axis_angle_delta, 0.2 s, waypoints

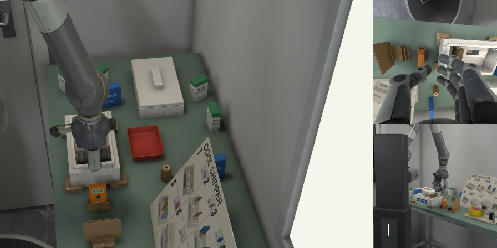R 304 -239 151, 6 9 -99, 51 86 10, 13, tips 0 -19 176, 30 17 178, 0 17 178, -30 17 178. Base. Camera -331 -1225 1394, 51 51 -69, 74 -67 4

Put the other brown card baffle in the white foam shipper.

position: -2.5 -4.3 0.0; rotation: -0.72 0.64 -0.28 0.3; gripper: 1.3; thumb: 0.0 0.0 0.0; index: 0.0 -0.1 0.0; middle: 0.0 -0.1 0.0; ring: 0.0 -0.1 0.0
base: 0.0 0.0 0.0
